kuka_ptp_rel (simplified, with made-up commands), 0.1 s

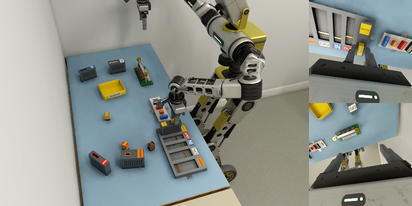R joints 141 50 -124 91 -59 98 -140, 432 -299 1160, 0 0 -100, -11 -99 0, 110. L joints 114 56 -122 103 100 -75 42, 440 283 952, 0 0 -100, -1 -100 0, 29. Torso joints 412. Base. Camera 791 1109 1883, -21 -70 -68, -96 29 0

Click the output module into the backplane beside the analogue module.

L: PTP_REL {A1 0.20, A2 0.02, A3 0.17, A4 -0.05, A5 0.18, A6 -0.32, A7 -0.07}
